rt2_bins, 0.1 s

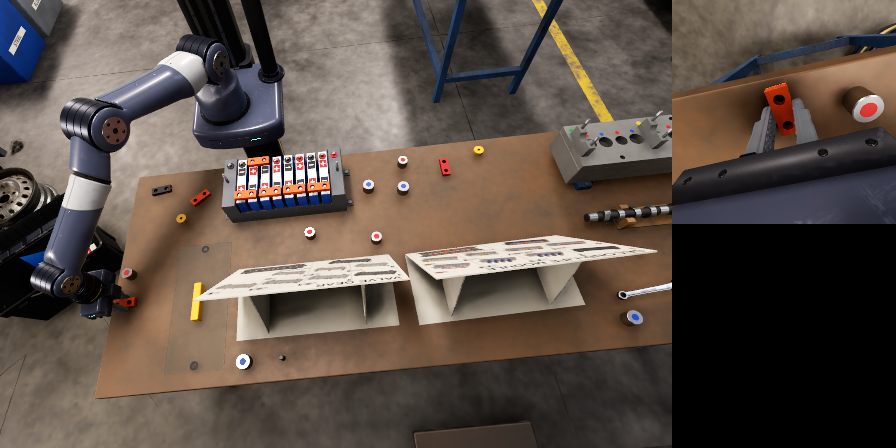R 641 -295 865, 0 0 -100, -100 -7 0, 23. Base. Camera 925 319 1756, -44 -1 -90, 11 99 -7

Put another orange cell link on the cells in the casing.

0 125 132 138 128 128 128 255 128 128 128
